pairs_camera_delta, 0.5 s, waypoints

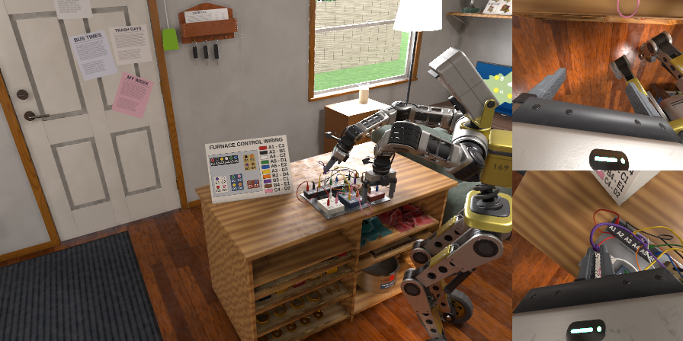R 324 -10 1722, -46 71 53, 28 -45 85, 10. L 498 111 1544, 4 89 45, 97 -15 21, 110. Base. Camera 990, -5 -89 -45

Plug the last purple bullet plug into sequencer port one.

R: position x=-1 y=+100 z=+41 rotation rx=+3.0 ry=+1.2 rz=+9.3 grip=-10 | L: position x=+0 y=+0 z=+0 | base forward=+0 left=+0 turn_left=+0.0
